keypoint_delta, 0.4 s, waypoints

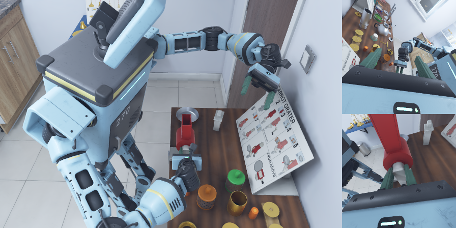R 65 863 651, 2 44 90, 100 0 -3, 29. L 300 593 674, -42 31 -85, -85 -48 24, 92. Base. Camera 1798, 0 70 71, 100 0 0

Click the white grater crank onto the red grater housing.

R499504505531498501473497502 L501500502500500501500500500 B500500501
